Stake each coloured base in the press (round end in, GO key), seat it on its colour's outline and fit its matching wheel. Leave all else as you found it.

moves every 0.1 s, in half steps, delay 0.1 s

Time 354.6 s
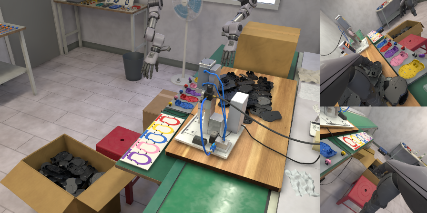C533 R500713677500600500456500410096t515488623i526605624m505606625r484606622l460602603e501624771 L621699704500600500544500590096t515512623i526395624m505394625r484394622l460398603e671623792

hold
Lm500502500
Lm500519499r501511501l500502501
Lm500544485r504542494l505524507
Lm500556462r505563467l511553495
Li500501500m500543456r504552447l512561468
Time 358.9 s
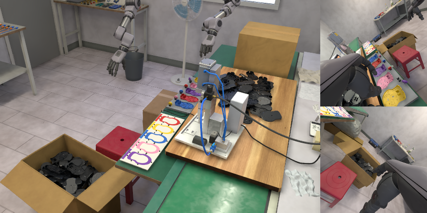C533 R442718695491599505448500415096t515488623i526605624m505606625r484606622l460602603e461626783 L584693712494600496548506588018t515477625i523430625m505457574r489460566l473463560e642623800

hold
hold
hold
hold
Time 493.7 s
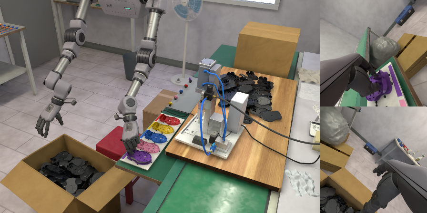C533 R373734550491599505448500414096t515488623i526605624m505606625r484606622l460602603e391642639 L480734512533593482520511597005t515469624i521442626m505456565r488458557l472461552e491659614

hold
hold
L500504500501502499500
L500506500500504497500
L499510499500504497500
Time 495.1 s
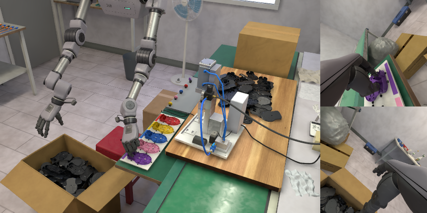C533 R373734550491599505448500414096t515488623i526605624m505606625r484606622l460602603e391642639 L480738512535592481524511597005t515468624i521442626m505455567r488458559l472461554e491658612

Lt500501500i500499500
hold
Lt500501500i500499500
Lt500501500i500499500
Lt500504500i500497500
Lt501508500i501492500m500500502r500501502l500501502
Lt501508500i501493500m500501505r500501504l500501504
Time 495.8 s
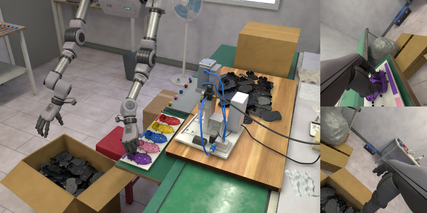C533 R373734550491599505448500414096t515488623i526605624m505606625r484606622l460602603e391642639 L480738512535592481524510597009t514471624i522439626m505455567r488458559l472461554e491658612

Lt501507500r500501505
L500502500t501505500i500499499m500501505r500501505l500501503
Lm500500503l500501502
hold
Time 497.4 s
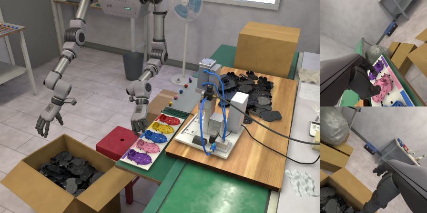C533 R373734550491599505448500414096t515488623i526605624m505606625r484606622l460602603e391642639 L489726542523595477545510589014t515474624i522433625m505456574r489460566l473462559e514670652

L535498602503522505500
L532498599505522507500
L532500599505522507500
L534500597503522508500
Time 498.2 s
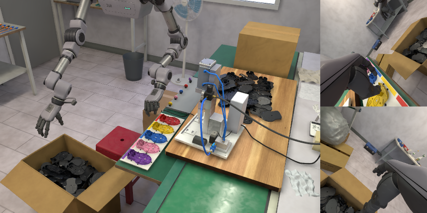C533 R373734551491599505448500414096t515488623i526605624m505606625r484606622l460602603e391642639 L501725582508597476569512572014t515474624i522433625m505456574r489460566l473462559e542656682

L503500508501502501500
hold
L501500499
hold
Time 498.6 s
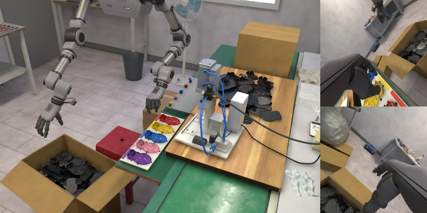C533 R373734550491599505448500414096t515488623i526605624m505606625r484606622l460602603e391642639 L502725584507597476570512571014t515474624i522433625m505456574r489460566l473462559e544655683

B499500500
B496500500
B489500500
B481500500
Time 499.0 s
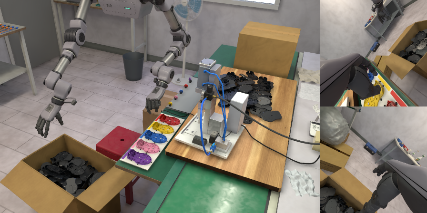C533 R373734551491599505448500414096t515488623i526605624m505606625r484606622l460602603e392642641 L502725584507597476570512571014t515474624i522433625m505456574r489460566l473462559e544656684

B473500500
B466500500
B459500500
B454500500
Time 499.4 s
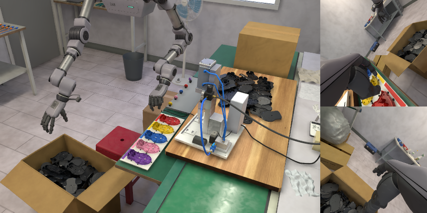C533 R378734562491599505448500414096t515488623i526605624m505606625r484606622l460602603e398642653 L508725596507597476570512571014t515474624i522433625m505456574r489460566l473462559e550656697

B448500500
B442500499
B436500499
B433500500
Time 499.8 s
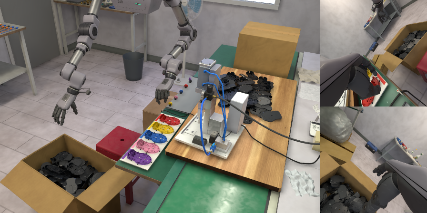C533 R388734583491599505448500414096t515488623i526605624m505606625r484606622l460602603e409642675 L518725616507597476570512570014t515474624i522433625m505456574r489460566l473462559e561656718

B431500500
B428500500
B427500500
B428500500
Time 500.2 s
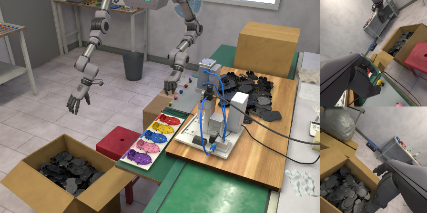C533 R402734610491599505448500414096t515488623i526605624m505606625r484606622l460602603e422642702 L531725643507597477570512570014t515474624i522433625m505456574r489460566l473462559e574656746

B427500499
B428500499
B430500500
B434500500
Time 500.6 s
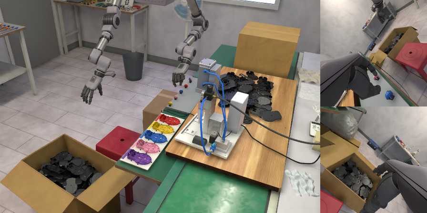C533 R415734638491599505448500415096t515488623i526605624m505606625r484606622l460602603e435642730 L544725671507597477570512570014t515474624i522433625m505456574r489460566l473462559e588656773

B437500500
B443500500
B448500500
B454500500
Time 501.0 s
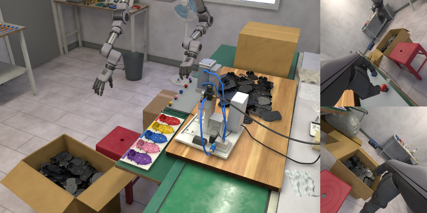C533 R427734662491599505448500415096t515488623i526605624m505606625r484606622l460602603e446642753 L556725695507597477570512570014t515474624i522433625m505456574r489460566l473462559e599656796

B459500500
B466500500
B474500500
B481500500
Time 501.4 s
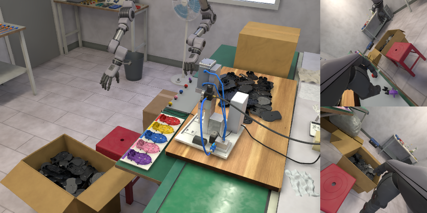C533 R434734677491599505448500415096t515488623i526605624m505606625r484606622l460602603e453642766 L563725710507597477570512570014t515474624i522433625m505456574r489460566l473462559e605656809

B489500500
hold
hold
hold
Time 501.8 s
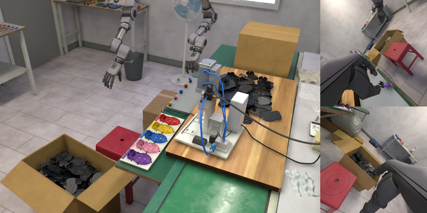C533 R436734680491599505448500415096t515488623i526605624m505606625r484606622l460602603e454642769 L565725713507597476570512570014t515474624i522433625m505456574r489460566l473462559e607656812

hold
hold
hold
L501522499t500501500
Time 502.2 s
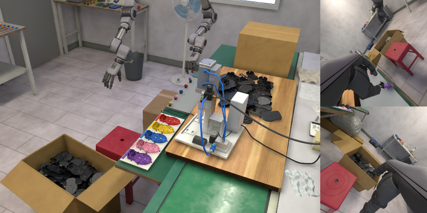C533 R435734680491599505448500415096t515488623i526605624m505606625r484606622l460602603e454642769 L565725713507597476570512570014t515474624i522433625m505456574r489460566l473462559e607656812

L504544498499498501500t500497500i500503500
L501548499i500504499
L500538500t502482495i499517494m500500498r500500498l500500498
L501528499t500499500i500501500m500500501r500500501l500500501
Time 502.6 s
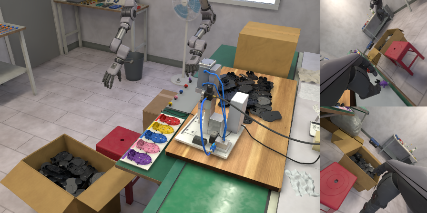C533 R435734680491599505448500415096t515488623i526605624m505606625r484606622l460602603e454642769 L565733713506597476569513571010t515471624i522436625m505456574r489460566l473462559e603658810

L500518500t501494499i500504500m500501500r500500501l500501500
L500510500t501486495i499512495m500500498r500500498l500500499
Lt500501501i500499501m500500501r500500501l500500501
Lt499508502i500493502r500500501l500500501
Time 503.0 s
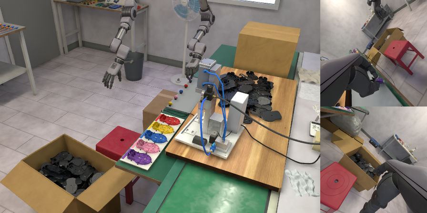C533 R435734680491599505448500415096t515488623i526605624m505606625r484606622l460602603e454642769 L565737713506597476569513571000t515463622i521444623m505457572r489460565l473463558e602659810

Lt500510502i501490503m500500502r500500502
Lt500507502i501494502
Lt500502501i500499501
Li500501500
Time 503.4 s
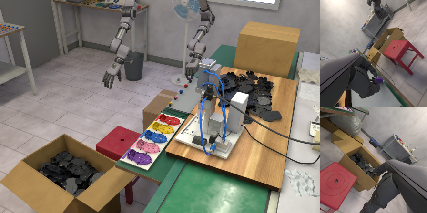C533 R435734680491599505448500415096t515488623i526605624m505606625r484606622l460602603e454642769 L565737713506597476569513571011t515472625i522435626m505457574r489460566l473463560e602659810

Lt500496499i500503499
L500498500t500493499i499506499
L499496499
L499498499t500496500i500504500
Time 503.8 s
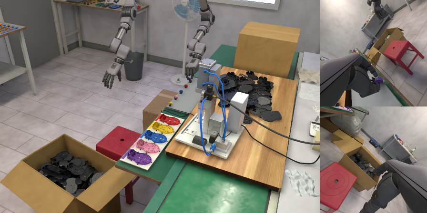C533 R435734680491599505448500415096t515488623i526605624m505606625r484606622l460602603e454642769 L565737713506597476569513571005t515468624i522439625m505457574r489460566l473463560e602658810

L499502499t500497500i500504500
Lt500497500i500504500
Lt500496500i500504500
Lt500499500i500502500
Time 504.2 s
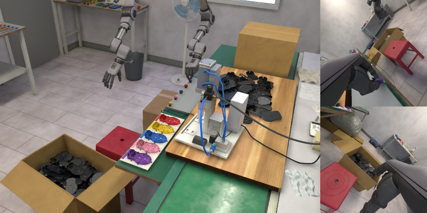C533 R435734680491599505448500415096t515488623i526605624m505606625r484606622l460602603e454642769 L565737712506597476569513571000t515464624i521444626m505457574r489460566l473463560e602659810

Lt501497499i500504498m500500499r500500499l500500499
L499498501t501493497i499508496m500500497r500500497l500500498
L500494500t501490497i499510496l500500497
L499478499m500500497r500500497
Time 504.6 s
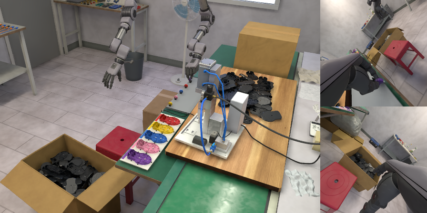C533 R435734680491599505448500415096t515488623i526605624m505606625r484606622l460602603e454642769 L565736712506597476569513571000t514463624i521445625m505457573r489460565l473463559e602658810

L498460496t502491497m500500497r500500497l500500497
L495450479500494500500t503491497m500500497r500500497
L489452458500486500500m500500497r500500497l500500498
L476464430500478500500t503494498i500506498m500500497r500500497l500500498
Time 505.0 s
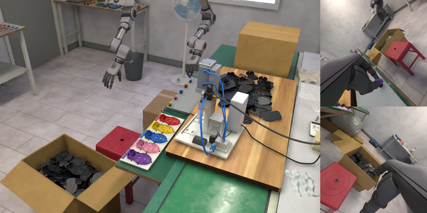C533 R436734680491599505448500415096t515488623i526605624m505606625r484606622l460602603e454642769 L564728710507597476567513573000t514463624i521445625m505457569r489460561l473463555e603658809

L470480411500472500500t503496499i500504499m500500497l500499498
L468488398499468499500m500499498r500499499
L469490397499468499500t502494499i500506498l500499499
L468490398497468500500t501493498i499507497m500499499r500498499l500499499
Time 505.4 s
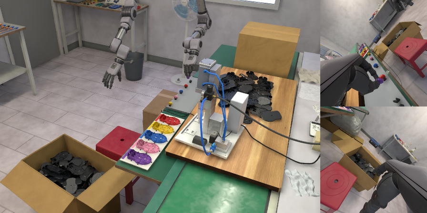C533 R435734680491599505448500415096t515488623i526605624m505606625r484606622l460602603e454642769 L559724690512597478550513585000t515463624i521445626m505456566r488459559l473462553e589667794

L469492400497468500500t501492497i499508496m500500498
L469492400500468500500t501491497i499509496m500500498r500499498l500499499
L468490398500468500500t502490497i499510496r500499498l500499499
L468490396497468500500
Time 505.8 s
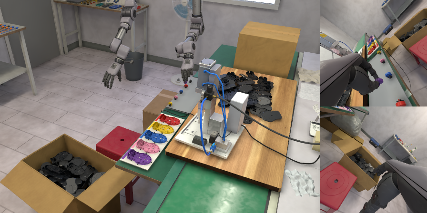C533 R435734680491599505448500415096t515488623i526605624m505606625r484606622l460602603e454642769 L552722669516597481529513595000t514463624i521445625m505456564r488458557l472461552e574670775

L468492398497468500500m500499499l500499499
L471492404499470499500
L473492414499472499500
L481494437500480500500
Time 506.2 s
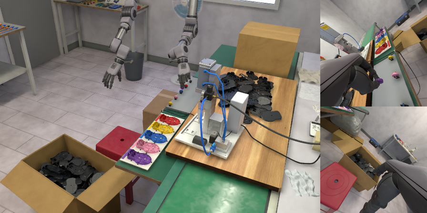C533 R435734680491599505448500415096t515488623i526605624m505606625r484606622l460602603e454642769 L546720647520597485506514599000t514463624i521445625m505455563r488457556l472460551e560665753

L490496467500490500500
L498500487
L500502497499498501500
L500500500
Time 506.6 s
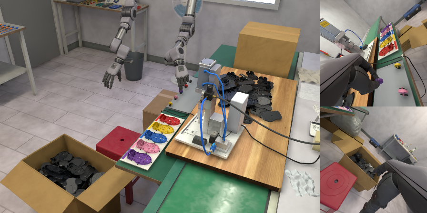C533 R435734680491599505448500415096t515488623i526605624m505606625r484606622l460602603e454642769 L544719641521597486499514599000t514463624i521445625m505455563r488457556l472460551e557662748

hold
hold
B503500500
B509500500
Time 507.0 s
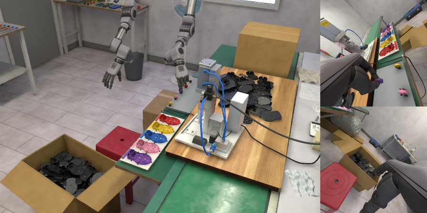C533 R435734680491599505448500415096t515488623i526605624m505606625r484606622l460602603e454642768 L544719641521597486498515599000t514463624i521445625m505455563r488457556l472460551e557662748

B516500500
B524500500
B531500500
B538500500
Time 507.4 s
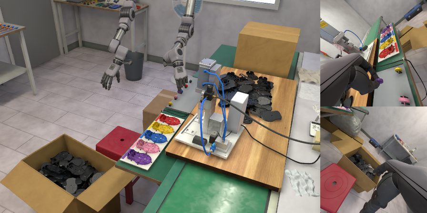C533 R432734673491599505448500415096t515488623i526605624m505606625r484606622l460602603e450642760 L540719634521597486498515599000t514463624i521445625m505455563r488457556l472460551e553662739

B545500500
B551500500
B557500499
B560500499
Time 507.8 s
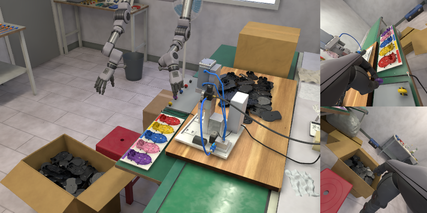C533 R423734655491599505448500415096t515488623i526605624m505606625r484606622l460602603e441642741 L532720616521597486498515599000t514463624i521445625m505455563r488457556l472460551e543662720

B564500500
B568500500
B570500500
Lt504490497 B573500500
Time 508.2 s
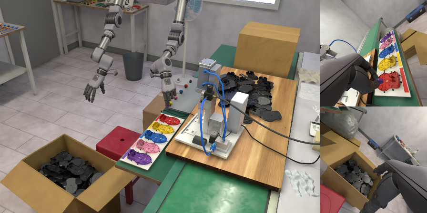C533 R411734630491599505448500415096t515488623i526605624m505606625r484606622l460602603e428642715 L519719591521597486498515599000t514463624i521445625m505455563r488457556l472460551e531662694

B572500500
B573500499
B571500499
B569500500
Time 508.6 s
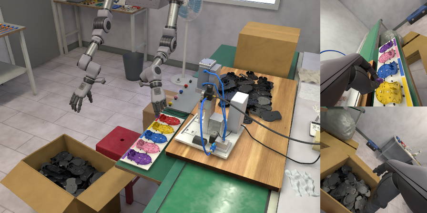C533 R396734602491599505448500415096t515488623i526605624m505606625r484606622l460602603e414642687 L505719562521597486498515599000t515463624i521445625m505455563r488457556l472460551e517662666

B566500500
B565500500
B561500499
B555500500
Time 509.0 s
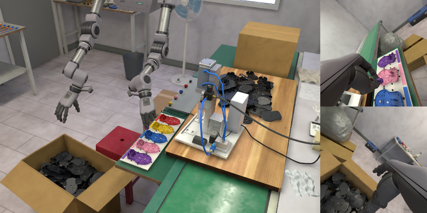C533 R384734576491599505448500415096t515488623i526605624m505606625r484606622l460602603e401642662 L492719536521597486498515599000t515463624i521445625m505455563r488457556l472460551e504662641

B549500500
B544500500
B537500500
B531500500
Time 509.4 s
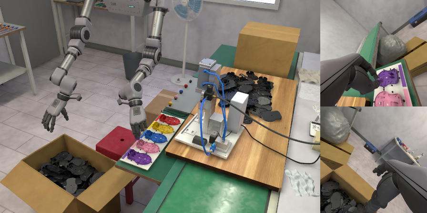C533 R374734558491599505448500415096t515488623i526605624m505606625r484606622l460602603e393642645 L483719518521597486498515599000t515463624i521445625m505455563r488457556l472460551e496662624

B523500500
B515500500
B508500500
hold
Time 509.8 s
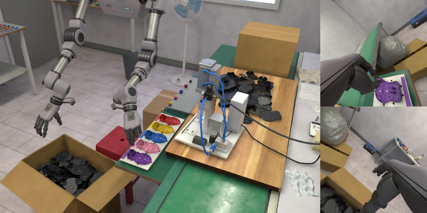C533 R371734550491599505448500415096t515488623i526605624m505606625r484606622l460602603e390642638 L479719510521597486498515599000t515463624i521445625m505455563r488457556l472460551e492662617

hold
L501502501
L503510503
L506520505
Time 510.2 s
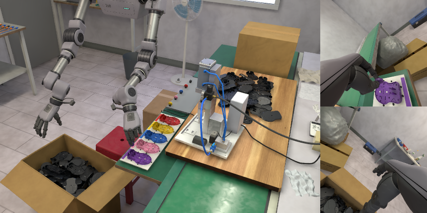C533 R371734550491599505448500415096t515488623i526605624m505606625r484606622l460602603e390642638 L479720510521597486498515599000t515463624i521445625m505455563r488457556l472460551e493662617

L509526508
L507524507
L504516504
Lt502490497
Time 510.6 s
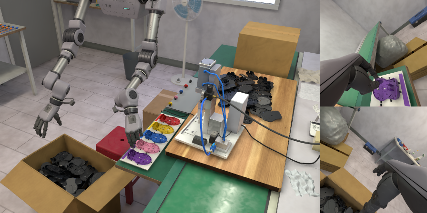C533 R371734550491599505448500415096t515488623i526605624m505606625r484606622l460602603e390642638 L480725511521597486498515599000t515463624i521445625m505455563r488457556l472460551e494663618

hold
hold
L499508501500504500500
L497516503500510500500
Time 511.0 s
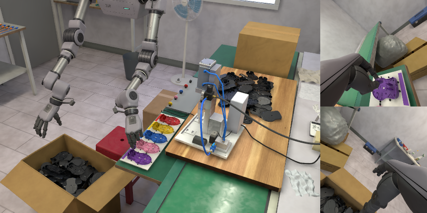C533 R371734550491599505448500415096t515488623i526605624m505606625r484606622l460602603e390642638 L480725511521597486499515599000t515462624i521445625m505455563r488457556l472460551e494663618

L499528504499514499500
L500534503499514499500
L500532503500508500500
L499524499
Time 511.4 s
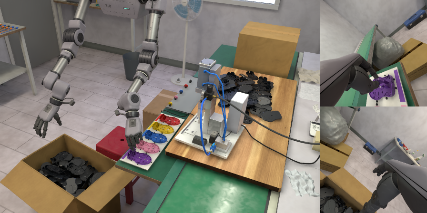C533 R371734550491599505448500415096t515488623i526605624m505606625r484606622l460602603e390642638 L480731512520597484508515599000t515462624i521445625m505455563r488457556l472460551e494663617

L499516499
L500510500
hold
L500502500
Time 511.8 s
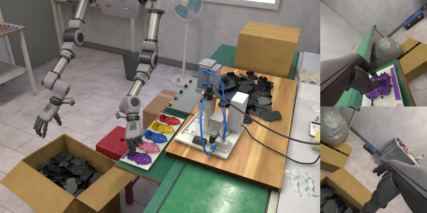C533 R371734550491599505448500415096t515488623i526605624m505606625r484606622l460602603e390642638 L480734512520597483508515599000t515462624i521445625m505455563r488457556l472460551e494662616

Lt502492497i499509497
Lt502493497i499507497
Lt502494498i500506498
Lt501498499i500502499
Lt500500501i500499500
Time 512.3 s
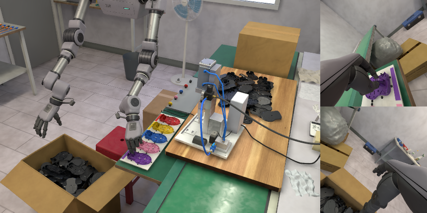C533 R371734550491599505448500415096t515488623i526605624m505606625r484606622l460602603e390642638 L480734512520597483508515599000t514463624i521445625m505455563r488457556l472460551e494662616

hold
Lt500501500i500499500
Li500499500
Lt500503499i500497500
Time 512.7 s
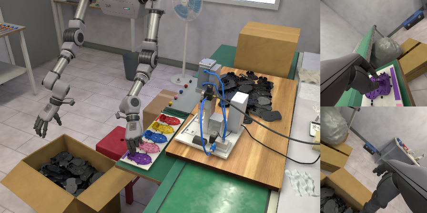C533 R371734550491599505448500415096t515488623i526605624m505606625r484606622l460602603e390642638 L480734512520597484508515599000t514464624i521443625m505455563r488457556l472460551e494662616

Lt501508500i501492500m500501503r500501503l500501502
Lt501510500i501486500m500502507r500501505l500501504
Lt501510500i501487500m500502507r500501505l500501504
Lt500506500i500493500m500501507r500501505l500501505
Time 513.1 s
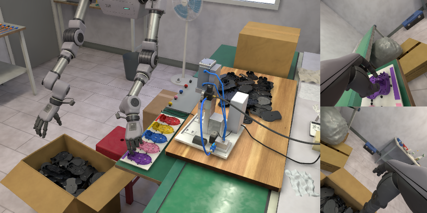C533 R371734550491599505448500415096t515488623i526605624m505606625r484606622l460602603e390642638 L480735512520597484508515599012t515472624i522434625m505456567r488458559l472461554e494662616

Li500499500m500500505r500501505l500501504
Lr500501504l500501504
L500494500r500501503l500501502
L500484500m500500501
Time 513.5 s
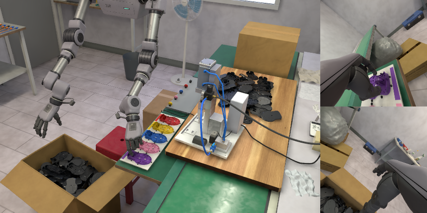C533 R371734550491599505448500415096t515488623i526605624m505606625r484606622l460602603e390642638 L480734512520597484508515599018t515477624i523430625m505457573r489459565l473462559e494662616

L502464504
L505450512501496501500
L515454537502488504500
L526472561502478504500
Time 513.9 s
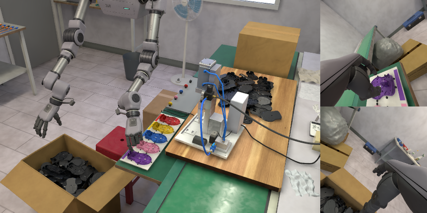C533 R371734550491599505448500415096t515488623i526605624m505606625r484606622l460602603e390642638 L481726514519597484506515599018t515477624i523430625m505457574r489460566l473462559e497665623

L534488585503470505500
L541498596505466507500
L542504600503466508500
L542506597503466508500
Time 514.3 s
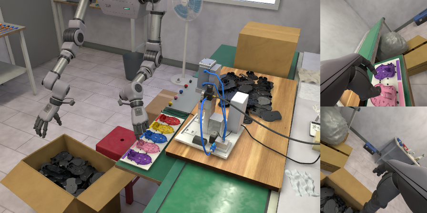C533 R371734550491599505448500415096t515488623i526605624m505606625r484606622l460602603e390642638 L488724532517598490484512598018t515477624i523430625m505457574r489460566l473462559e502669640

L544506601506464508500
L542504600506464508500
L544504601503464508500
L542504600503466508500
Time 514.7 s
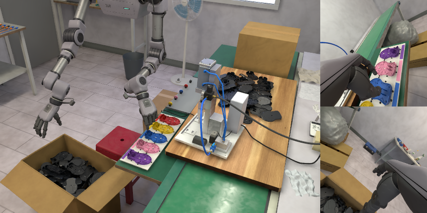C533 R371734550491599505448500415096t515488623i526605624m505606625r484606622l460602603e390642638 L497724554512599497459508591018t515477624i523430625m505457574r489460566l473462559e508670657

L544504601505464507500
L541504598505464507500
L541506598505466507500
L542506600506466508500
